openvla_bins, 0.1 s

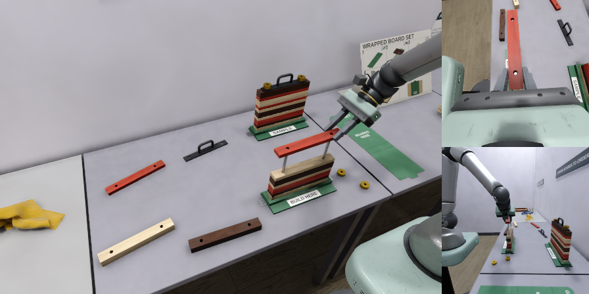R 331 -43 847, -64 71 31, -39 -64 66, 29. Camera 777, -1 -74 -68

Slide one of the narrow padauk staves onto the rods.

129 129 129 129 128 128 45
